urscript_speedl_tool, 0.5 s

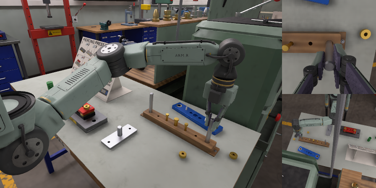R 253 370 492, 0 100 0, 73 0 -69, 14. Base. Camera 485, 1 47 88, 100 -2 0

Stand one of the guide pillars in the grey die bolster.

speedl(in_tool([-0.066, -0.122, -0.080, 0.00, 0.00, 0.00]), a=5)
rq_move(255)
set_base([0.000, 0.000, 0.000])
